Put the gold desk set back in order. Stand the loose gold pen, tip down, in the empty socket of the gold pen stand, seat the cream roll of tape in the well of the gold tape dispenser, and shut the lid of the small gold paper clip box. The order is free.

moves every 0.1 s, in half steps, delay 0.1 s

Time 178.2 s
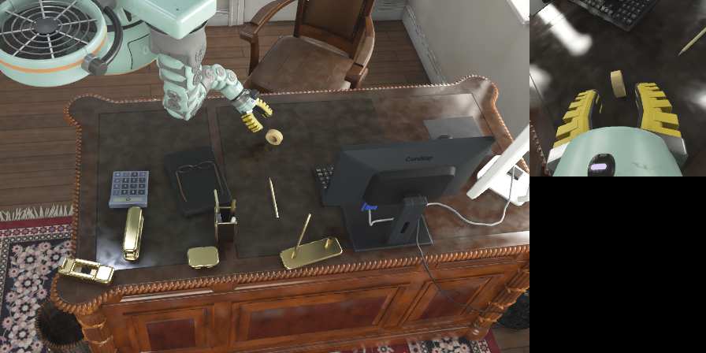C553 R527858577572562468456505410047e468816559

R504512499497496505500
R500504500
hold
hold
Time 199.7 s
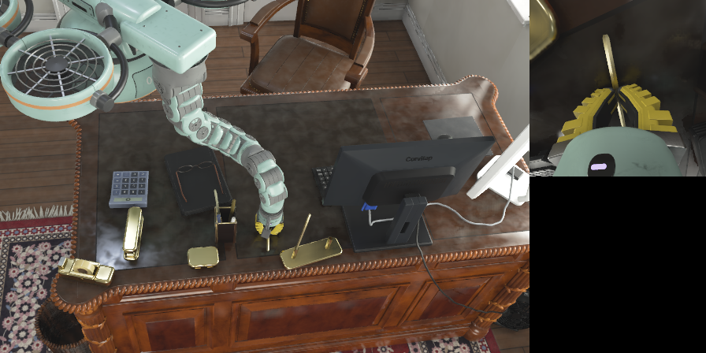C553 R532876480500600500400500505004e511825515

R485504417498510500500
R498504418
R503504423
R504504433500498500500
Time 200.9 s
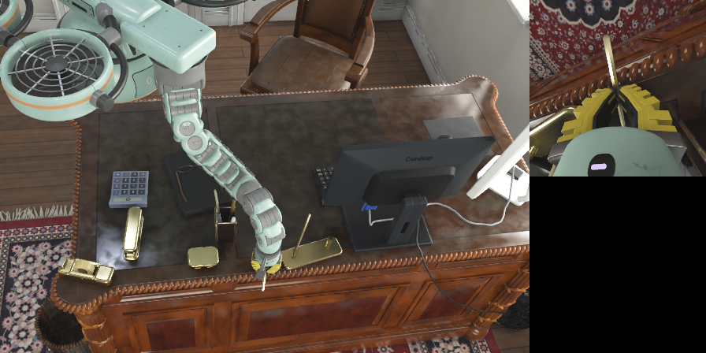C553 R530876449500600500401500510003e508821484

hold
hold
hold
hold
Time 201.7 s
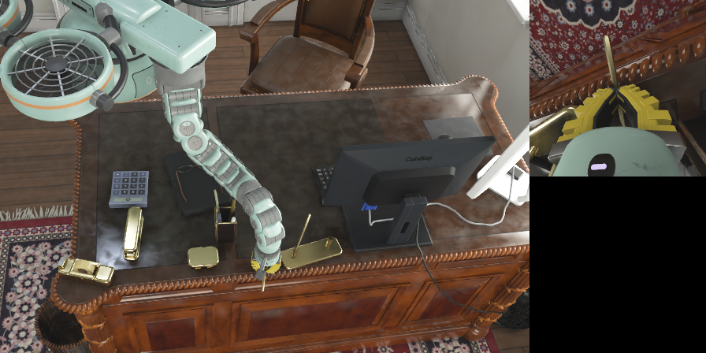C553 R530876449500600500401500510000e508821484

hold
hold
hold
hold
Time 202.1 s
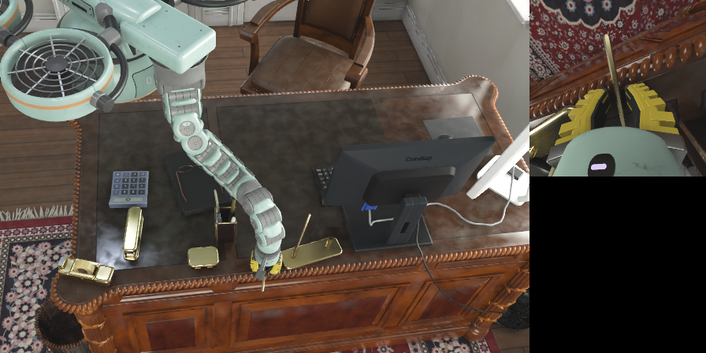C553 R530876449500600500401500510024e508821484

R499498490
R496496478
R496496462498500500500
R497498455
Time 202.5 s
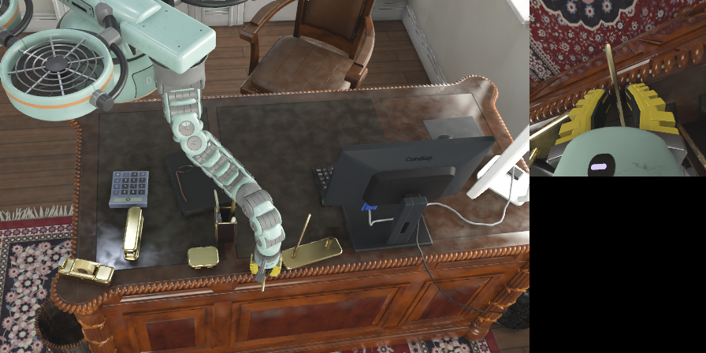C553 R530876446500600500401500510024e508820481

R495500458
R494506467500500500500
R495510481
R498514492500500500500
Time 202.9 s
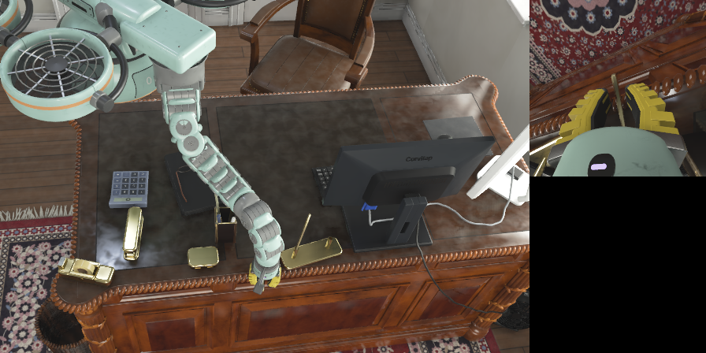C553 R529877439499600500401499510024e505816472

hold
hold
hold
hold
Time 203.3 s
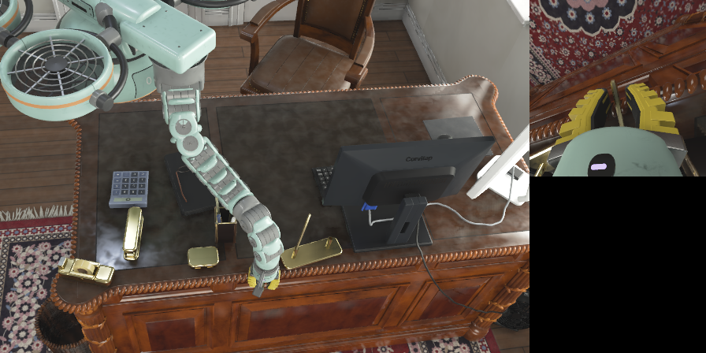C553 R528878438499600500401499510024e505816470

hold
hold
R500500500500500500476
hold
hold
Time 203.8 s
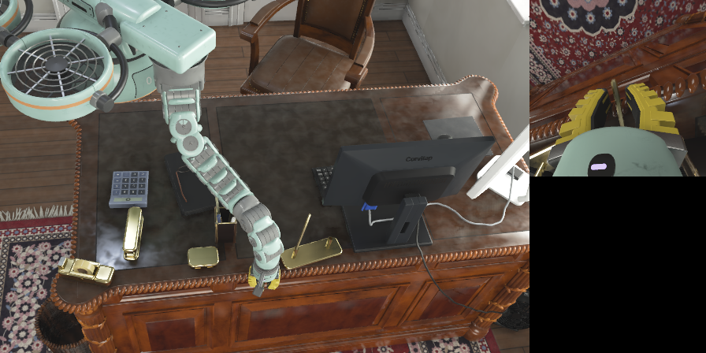C553 R529878438500600500400500510024e505816470

hold
hold
hold
hold
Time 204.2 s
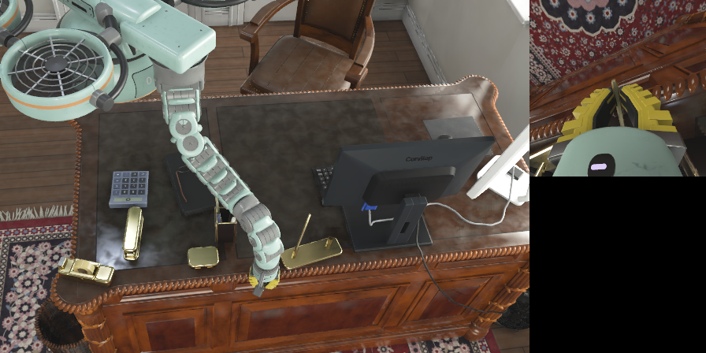C553 R529878438500600500401500510006e505816470

R500502500
hold
hold
R500492500
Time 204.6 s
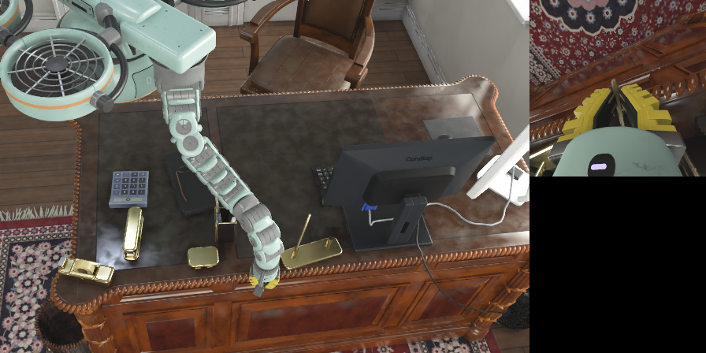C553 R529878438500600500400500510005e505816470

R500480500
R502472500
R502472500
R500482500
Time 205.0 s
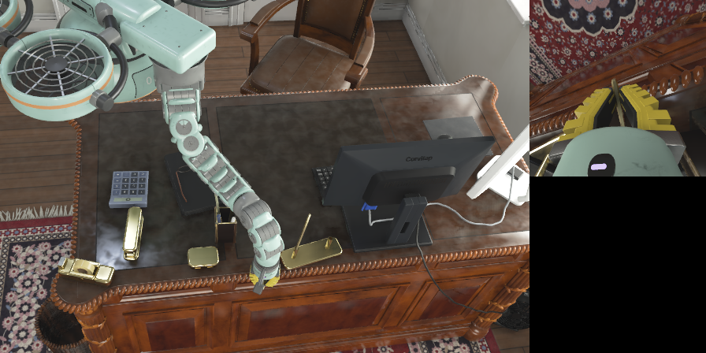C553 R529874438500600500401500510005e505816471

hold
hold
hold
R504494493493494498500
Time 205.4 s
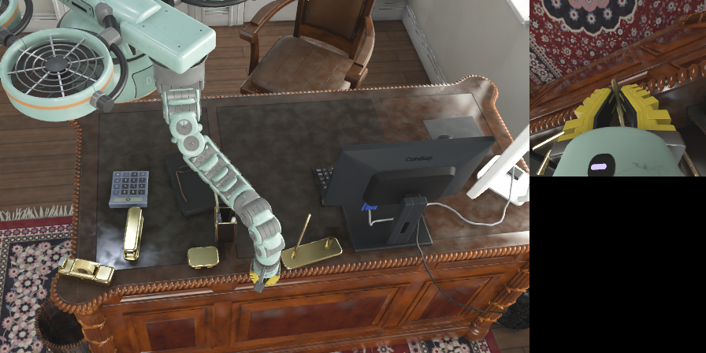C553 R529872438500600500401500510005e506815471

R511486485488488495500
R524472471483482492500
R536456456479476489500
R544442447476474488500
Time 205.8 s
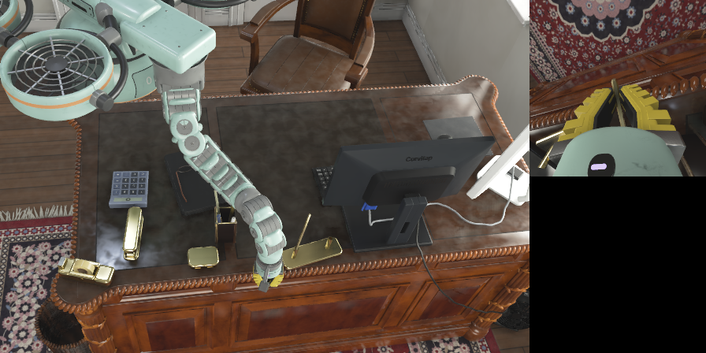C553 R532868434504599491400504500005e507814472

R547436451476472486500
R549436457475472484500
R550436462477470483500
R548436469480470485500
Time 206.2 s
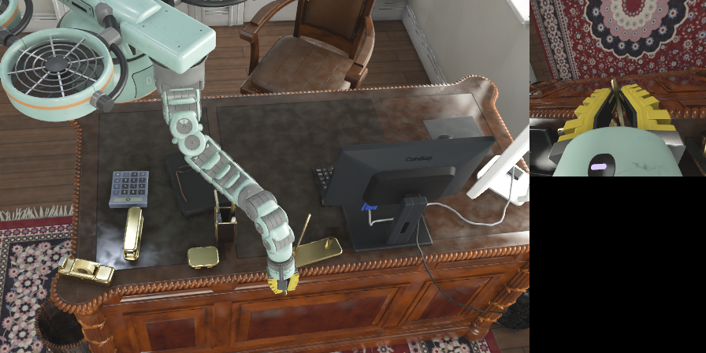C553 R542855424518595476403513478005e508808469

R547436475480470485500e497466488
R546440484481470482500
R543442491483468482500
R542442495485468481500
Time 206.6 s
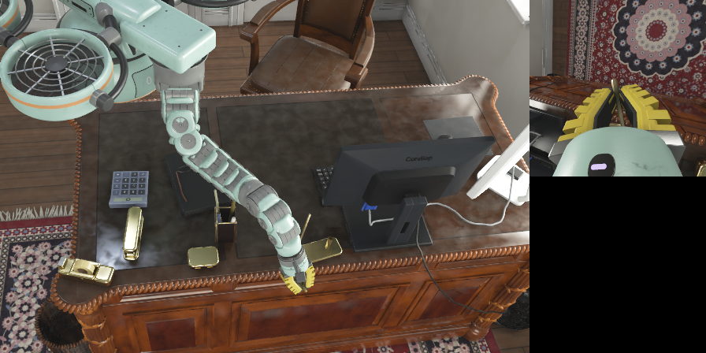C553 R552842419535588469413519455005e508801467

R541442500485468481500
R539444507485468481500
R538448513485468483500
R536452518487468483500
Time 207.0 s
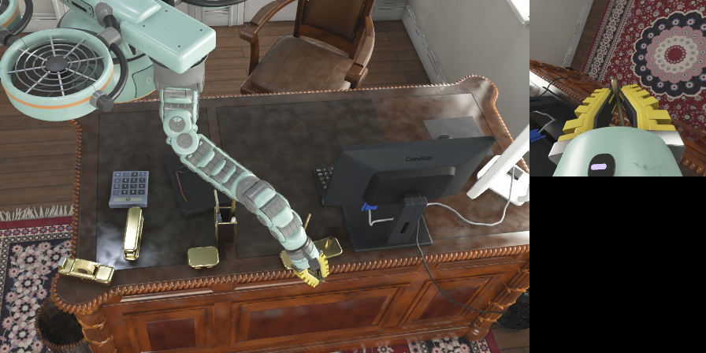C553 R561830420554579470429524434005e507797466

R535452522487466481500
R532454527489466480500
R530456529489466482500
R529458534489466482500
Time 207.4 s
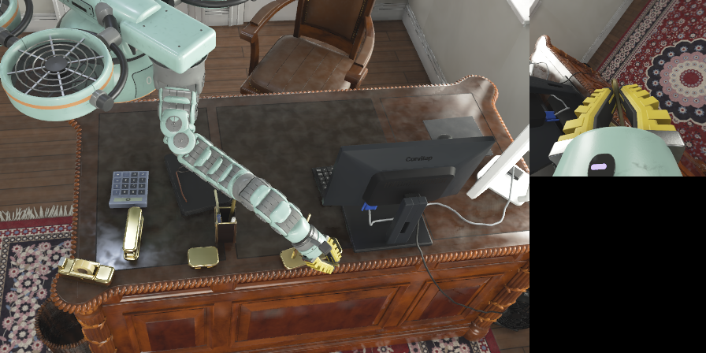C553 R568820425570569479450525417005e505795465

R528460538489466482500e500502500
R525464541491466482500e500504498
R526466545491466482500
R525466547492466484500
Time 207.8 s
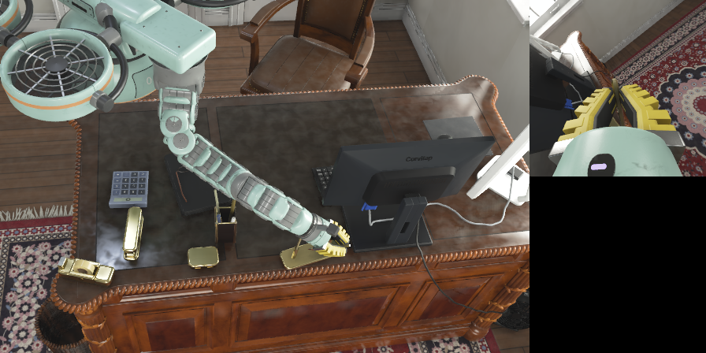C553 R574812433581558493475523406005e504794465

R524470552494466483500
R520472553494464483500
R518476553494464483500
R516478556494464483500
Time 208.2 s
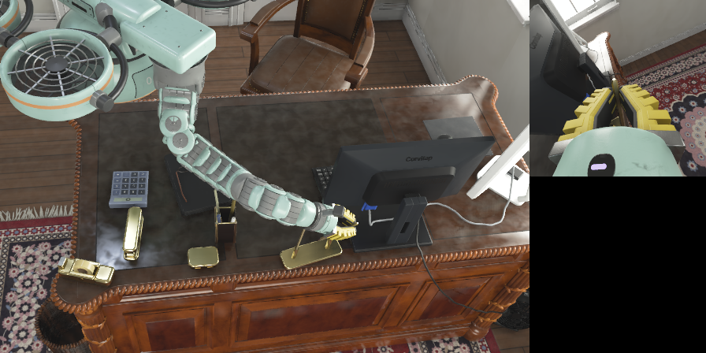C553 R578806443587547511502519402005e504794464

R515478558494464483500
R513480559494464483500
R512484557494464483500
R511488559494464485500
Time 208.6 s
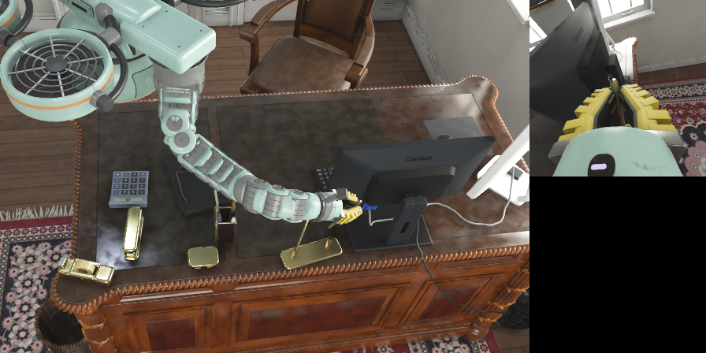C553 R581801456587537532530513405005e505794463

R509490560494464485500
R507496558496464484500
R506502556496464484500
R503510551497464486500
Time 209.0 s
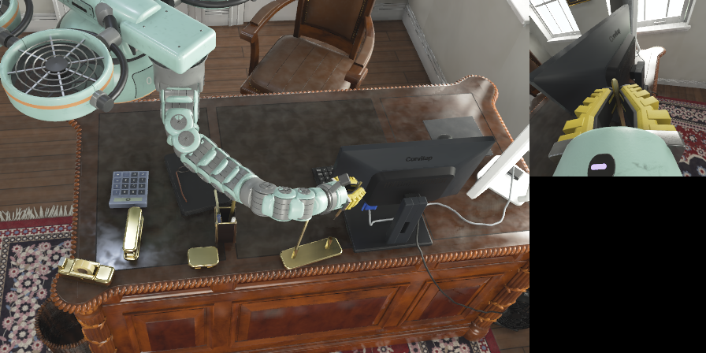C553 R583800468580529553554505416005e508794462

R501514543495464487500
R499520527495468489500
R498522515498474490500
R499514504499486494500
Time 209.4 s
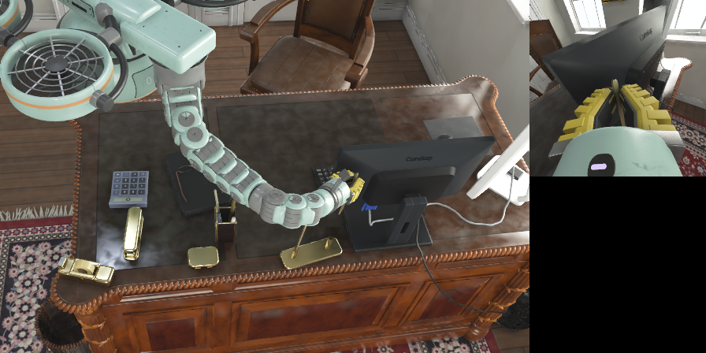C553 R583804476567524570573497432005e512793460

hold
hold
hold
R500504500500500500500
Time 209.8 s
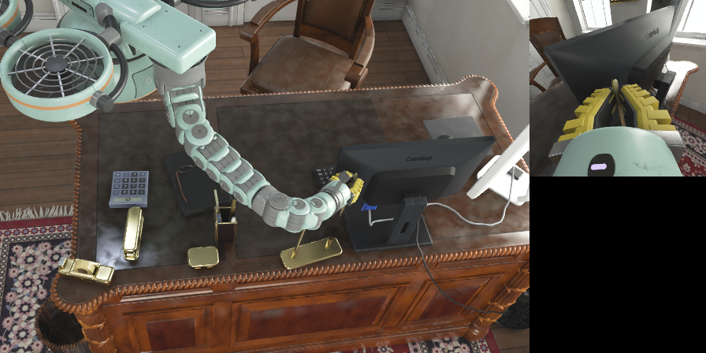C553 R583805476564523573576495435005e514792458

R500516500e500512498
R500530500e500528498
R498546500e500544500
R500552498e500548502
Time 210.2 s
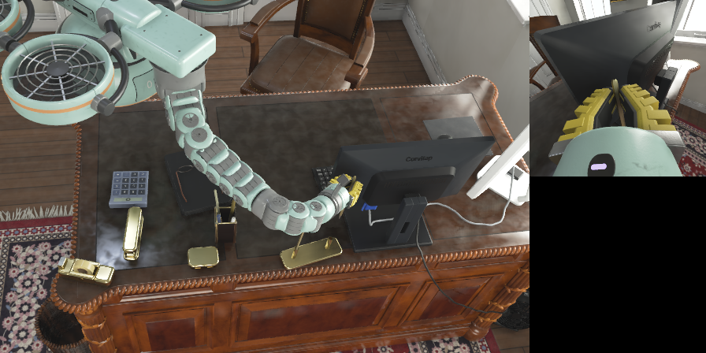C553 R583809476564523573576495435005e514795458

R500550500e500546500
R500546502e500546500
R500546500e500546500
R500544500e500546500
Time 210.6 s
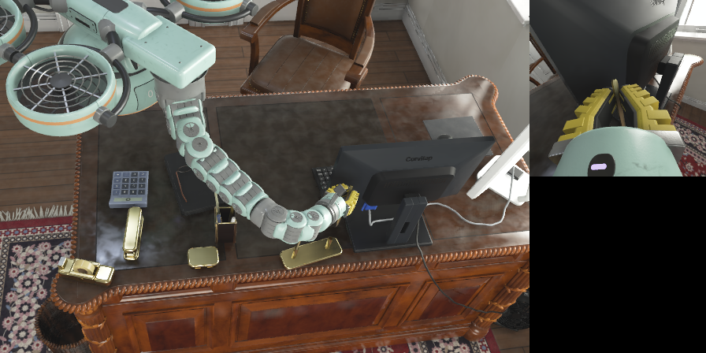C553 R583820476564523573576495435005e514804459

R500542500e500544500
R500542500e500542500
R500538500e500538500
R500524500e500530498
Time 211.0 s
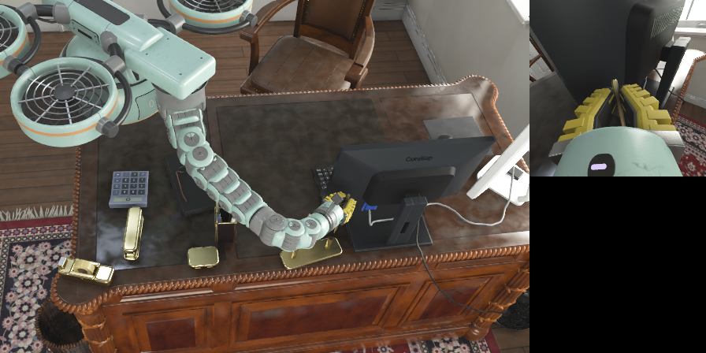C553 R583829476564523573576495435005e514814458

hold
hold
hold
hold
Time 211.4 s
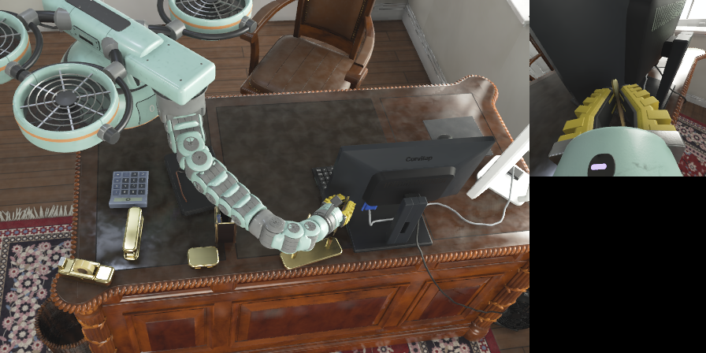C553 R583831476564523573576495435005e514818458

hold
R500502502
R499504502498500500500
R497506503
R496508501
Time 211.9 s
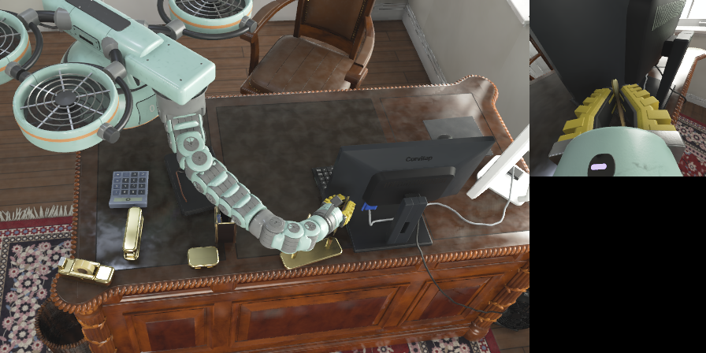C553 R583831476564523573576495435005e513818459

R498510500500500502500
R500512500
R500512498
R499512496
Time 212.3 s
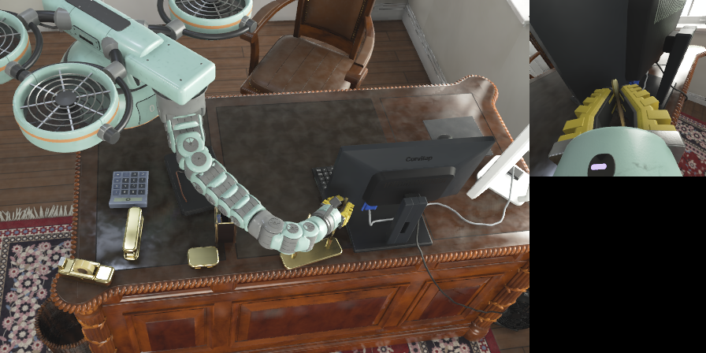C553 R582833476564524573576495435005e513819459

R499510496
R500500500
hold
hold
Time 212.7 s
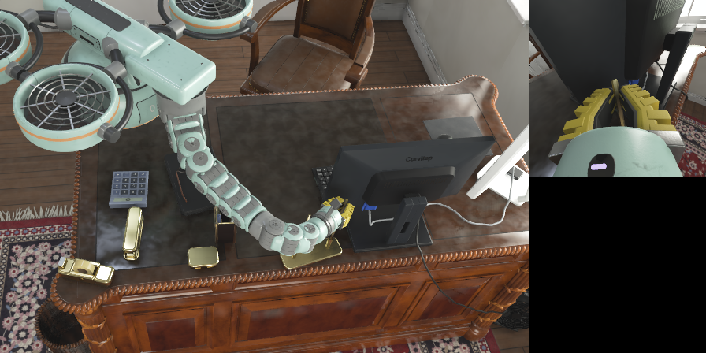C553 R583834476564524573576495435005e513820459

hold
hold
hold
R500498498
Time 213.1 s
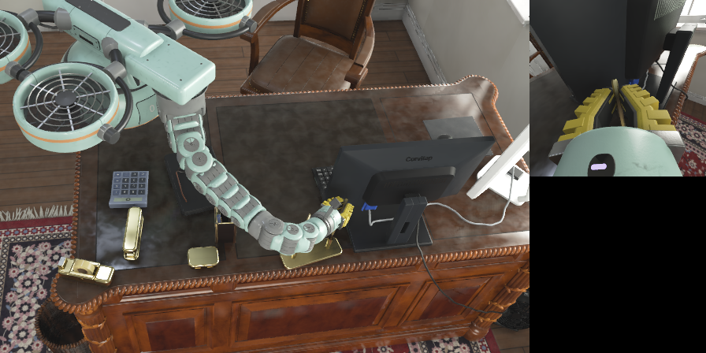C553 R582834476564524573576495435005e513820459

R499494496
R499494494
R499502494
R497508497
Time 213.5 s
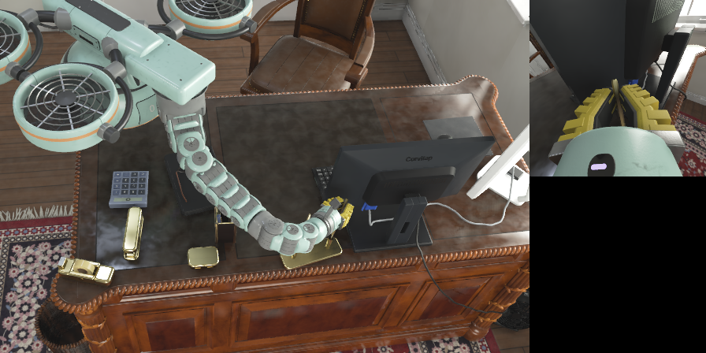C553 R582833475564524573576495435005e513819458

R498510499
R498512499
R500512498
R500512498
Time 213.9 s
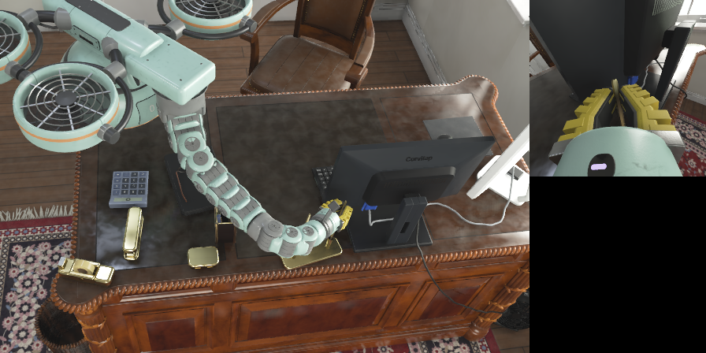C553 R582835475564524573576495435005e513820458

R499510496
R498510499
R498512499
R500500500
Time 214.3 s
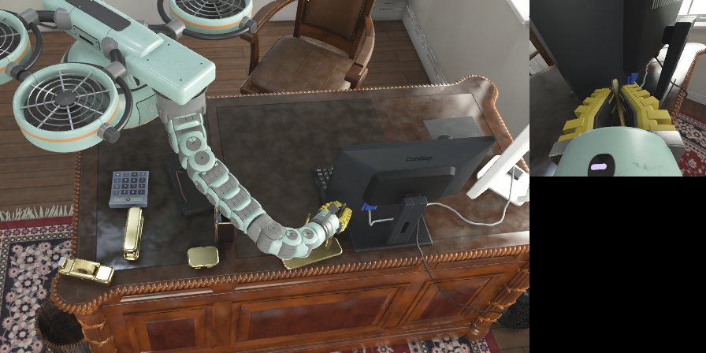C553 R581837474564524573576495435005e513820458

hold
hold
hold
hold
